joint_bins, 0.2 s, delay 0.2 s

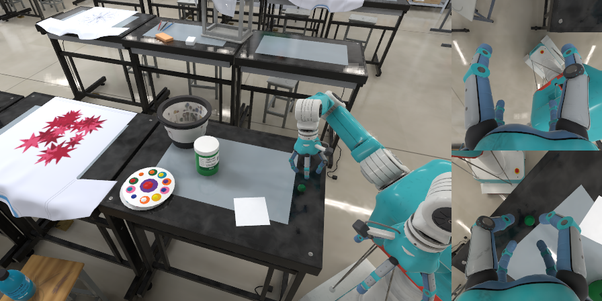R joints 137 131 -95 131 -49 103 -99, 258 -402 897, 1 30 -95, 71 -67 -21, 56, tips 0 -35 123, 35 0 123, 0 35 123, -35 0 123. L joints 145 25 -82 57 -49 107 -21, 417 -34 1050, 0 0 -100, 0 -100 0, 126, tips 0 73 123, 73 0 123, 0 -73 123, -73 0 123. Torso joints 202. Camera 803 6 1563, -35 -64 -68, -88 47 1

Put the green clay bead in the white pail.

119 133 118 136 116 114 122 113 128 128 128 128 128 128 128 128 128 128 128 128 128 128 128 128 128 128 128 255 128 128 128 128 128 128 128 128 128 128 128 128 128
